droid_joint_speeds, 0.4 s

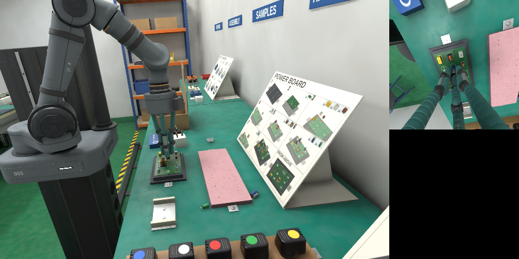R joints -48 -64 16 119 -21 55 75, 77 395 55, 9 0 -100, -46 88 -5, 15. Torso joints 664. Base. Camera 775 440 396, -93 7 -36, 10 99 -7

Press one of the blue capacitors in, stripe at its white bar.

[0.02, -0.01, 0.00, 0.03, 0.00, -0.04, -0.06, 0.92, 0.000, 0.000, 0.000, 0.000]
